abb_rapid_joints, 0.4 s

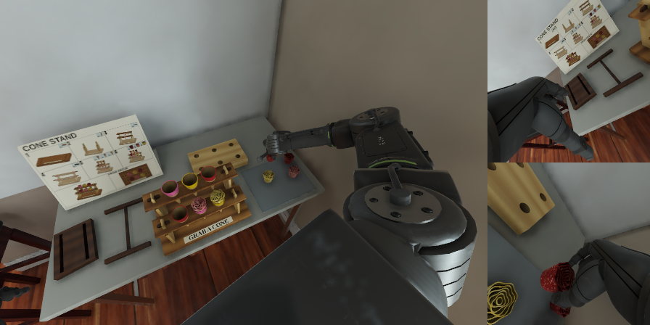R joints 59 64 -98 84 24 -46 71, 509 -465 129, -8 -30 -95, 97 -26 0, 31, tips 13 9 105, 13 69 106, 5 36 59, -8 35 52, -18 33 47. L joints -32 56 19 134 40 -65 30, 376 348 262, 0 0 -100, -100 0 0, 81, tips 13 10 103, 18 -89 104, 3 -89 105, -11 -90 102, -24 -88 86. Torso joints 929. Base. Head -34 52. Camera 115 -43 773, 51 -35 -78, -57 -82 0
T_ROB_R: MoveAbsJ [58.5,63.7,-98.0,84.2,23.8,-46.1,71.0], vmax, fine, tool0;
T_ROB_R: g_MoveTo 30.7;
T_ROB_R: Set_thumb [12.9,9.4,104.8];
T_ROB_R: Set_index [12.7,69.3,105.8];
T_ROB_R: Set_middle [5.5,36.2,58.7];
T_ROB_R: Set_ring [-8.5,34.5,52.1];
T_ROB_R: Set_little [-17.7,33.3,47.2];
T_ROB_L: MoveAbsJ [-32.0,56.3,18.9,133.9,40.4,-64.6,29.7], vmax, fine, tool0;
T_ROB_L: g_MoveTo 80.6;
T_ROB_L: Set_thumb [12.6,10.3,103.3];
T_ROB_L: Set_index [17.7,-89.0,104.3];
T_ROB_L: Set_middle [3.4,-89.5,105.3];
T_ROB_L: Set_ring [-10.6,-90.1,102.1];
T_ROB_L: Set_little [-23.7,-87.8,85.8];
Set_torso [929.5];
Set_base [0.0,0.0,0.0];
Set_head [-34.5,51.5];

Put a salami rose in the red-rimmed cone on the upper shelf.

T_ROB_R: MoveAbsJ [65.0,68.2,-96.0,103.9,26.3,-52.9,59.7], vmax, fine, tool0;
T_ROB_R: g_MoveTo 27.0;
T_ROB_R: Set_thumb [12.8,11.2,104.7];
T_ROB_R: Set_index [12.8,67.4,105.8];
T_ROB_R: Set_middle [5.5,36.2,59.2];
T_ROB_R: Set_ring [-8.3,34.2,52.4];
T_ROB_R: Set_little [-17.3,33.3,47.1];
Set_base [-0.1,0.0,0.0];
Set_head [-34.3,51.6];
